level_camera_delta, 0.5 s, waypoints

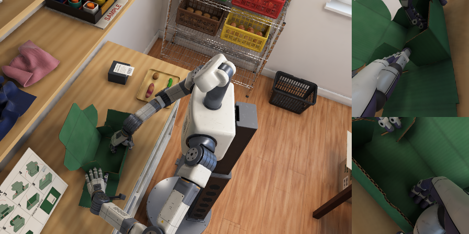R -57 1486 883, 29 96 2, -95 29 -11, 65, tips 15 9 124, 21 91 125, 4 87 126, -13 83 122, -28 85 109. L -147 1510 659, -7 98 20, 26 21 -94, 28, tips 56 -104 74, 27 -142 99, 4 -152 103, -18 -145 98, -40 -123 85. Base. Camera 2366, 12 79 60, 99 -15 0

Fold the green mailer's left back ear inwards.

R506512502502500494497t500501500i500496501m500500500r500500500l500500500 L503497541501493498501t500500500i500498497m502499498r500499498l500500500 B500500500
